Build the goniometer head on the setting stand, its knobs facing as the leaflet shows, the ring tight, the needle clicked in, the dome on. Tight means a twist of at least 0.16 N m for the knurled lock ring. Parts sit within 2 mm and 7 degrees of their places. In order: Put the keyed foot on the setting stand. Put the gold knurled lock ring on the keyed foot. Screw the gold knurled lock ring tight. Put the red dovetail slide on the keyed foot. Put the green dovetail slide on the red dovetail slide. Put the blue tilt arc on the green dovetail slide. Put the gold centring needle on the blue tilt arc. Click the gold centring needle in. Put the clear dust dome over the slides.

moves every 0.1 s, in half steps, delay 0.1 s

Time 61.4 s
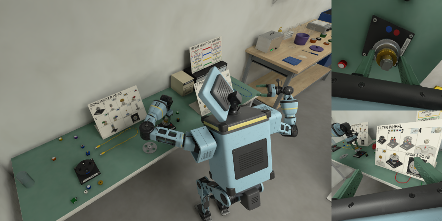C542 R683742567406520528528501596110e737790500 L500790528500600500585500447050e470741458

L500502500500394500500e499492497
L500500500500394500500
L500498500500392500500
L500500500500392500500
L500502500500392500500
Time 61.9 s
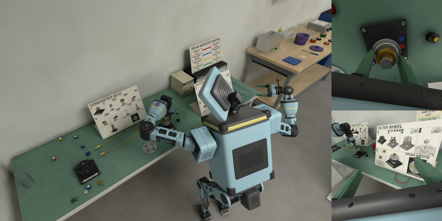C542 R683742567406520528528501596110e737790500 L500790528501600500594499534050e470740458

L500500500500392500500e499494497
L500500500500394500500
L500500500500394500500
L500500500500392500500
L500500500499392502500e501494503
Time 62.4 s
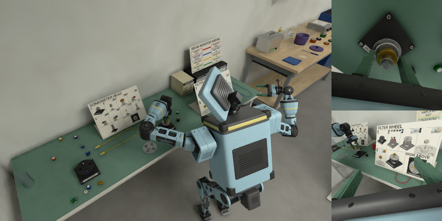C542 R683742567406520528528501596110e737790500 L500790528500600501520499598050e470740458

L500500500499400502500
L502498501500438500500
hold
hold
L500502500500500500477
